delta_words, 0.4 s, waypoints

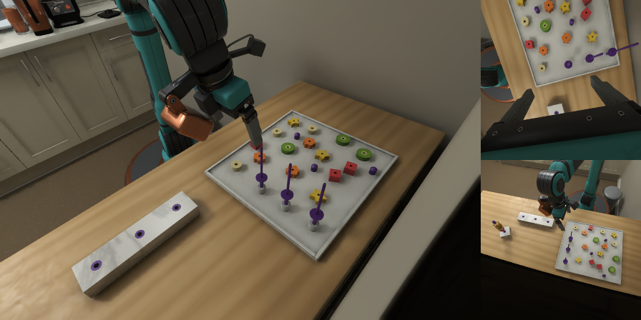R -28 306 414, 20 96 18, 67 0 -74, 110. Camera 540, -4 70 72, 100 6 0

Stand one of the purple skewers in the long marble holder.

R right 52 down 30 away 10 tipaway 2 cw 22 tipright 4
